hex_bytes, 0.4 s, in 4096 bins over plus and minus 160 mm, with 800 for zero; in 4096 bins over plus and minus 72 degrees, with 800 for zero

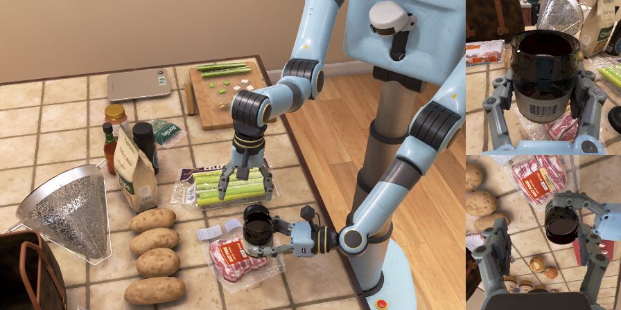R 19 912 911, -5 100 -8, 99 4 -11, 86. L 36 1011 872, -98 11 16, 16 0 99, 68. Camera 2062, -1 66 76, 100 1 0

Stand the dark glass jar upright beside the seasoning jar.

6A59759B37D186E8512C080080080080080080071C
